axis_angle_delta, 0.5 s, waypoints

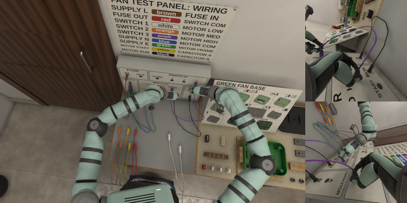R 659 -158 230, 50 15 -85, 0 98 17, 0, tips 15 33 90, 16 43 91, 6 37 54. L 659 -52 130, 49 0 -87, -1 100 0, 0, tips 15 -33 90, 16 -42 91, 6 -37 55. Base. Camera 223 -11 1146, 35 5 -93, 14 -99 0

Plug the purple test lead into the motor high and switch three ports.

right position: 0.1 0.0 -0.2; rotation: 0.06 1.00 -0.06 0.3; thumb: 0.0 0.5 -0.4; index: 0.1 -0.3 -0.4; middle: -0.1 -0.1 0.4
left position: 0.1 0.1 0.0; rotation: 0.54 0.82 0.21 0.2; thumb: 0.1 -0.5 -0.4; index: 0.1 0.2 -0.4; middle: 0.0 0.1 0.1
base: 0.0 0.0 0.0
